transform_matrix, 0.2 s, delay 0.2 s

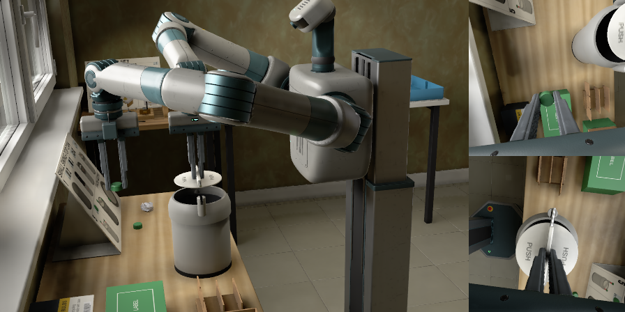R 435 134 266, 0 0 -100, 100 -3 0, 8. L 639 241 299, 0 0 -100, -100 -2 0, 27. Base. Camera 570 1637 804, -15 -94 -31, -99 17 -4
right matrix: 0.028 1.000 -0.002 0.435 1.000 -0.028 0.002 0.134 0.002 -0.002 -1.000 0.266; gripper: 0.008
left matrix: 0.024 -1.000 -0.003 0.639 -1.000 -0.024 0.000 0.241 0.000 0.003 -1.000 0.299; gripper: 0.027
base: 0.000 0.000 0.000

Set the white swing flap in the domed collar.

right matrix: 0.027 1.000 -0.003 0.435 1.000 -0.027 0.001 0.133 0.001 -0.003 -1.000 0.230; gripper: 0.000
left matrix: 0.024 -1.000 -0.004 0.640 -1.000 -0.024 -0.001 0.241 0.001 0.004 -1.000 0.298; gripper: 0.000
